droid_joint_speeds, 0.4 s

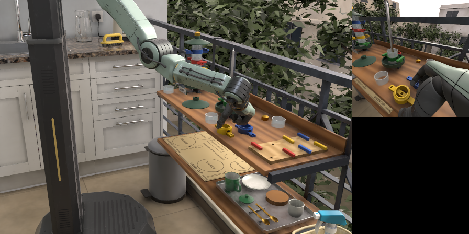R joints 49 40 44 44 -102 -63, 534 -289 57, -26 48 -84, 89 47 0, 44, tips 19 13 149, 19 99 150, 8 52 90, -13 48 80. Torso joints 665. Base. Camera 78 -1511 570, 19 91 -36, 98 -20 1

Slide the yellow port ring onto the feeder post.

[-0.09, -0.17, 0.20, 0.03, 0.05, 0.09, 0.62, 0.000, 0.000, 0.000, 0.000, 0.000, 0.000, 0.000, 0.000, 0.000, 0.000, 0.000, 0.000, 0.000, 0.000, 0.000, 0.000]
